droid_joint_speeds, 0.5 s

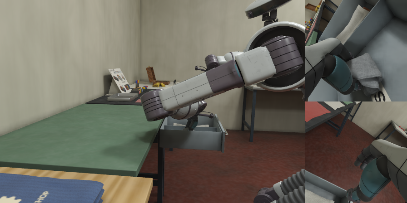R joints 108 84 -78 119 48 -97 100, 621 -565 928, 2 -5 -100, 39 -92 6, 71, tips 22 13 153, 30 103 154, 6 104 155. L joints 98 15 -97 107 30 -62 32, 605 -220 697, 28 14 -95, -40 92 1, 15, tips 21 -34 153, 30 -70 155, 6 -70 154. Torso joints 364. Base. Camera -15 1182 1149, 52 -84 -16, -85 -53 1

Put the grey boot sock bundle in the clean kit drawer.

[0.00, 0.00, 0.00, 0.00, 0.00, 0.00, 0.00, 0.41, 0.000, 0.000, 0.000, 0.000, 0.000, 0.000, 0.000, 0.000, 0.000, -0.08, -0.01, 0.01, -0.01, 0.06, 0.07, 0.04, 1.00, 0.000, 0.000, 0.000, 0.000, 0.000, 0.000, 0.000, 0.000, 0.000, 0.000, 0.000, 0.000, 0.000]
